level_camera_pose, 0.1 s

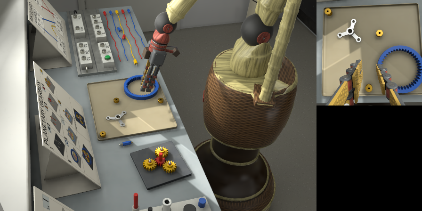R -16 972 1193, -26 96 -9, -27 2 96, 32. Base. Camera 1085, 3 67 74, 100 -4 0
R496743548474596491473502596032 B500500500

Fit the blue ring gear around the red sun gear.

R494751556473596495485500599032
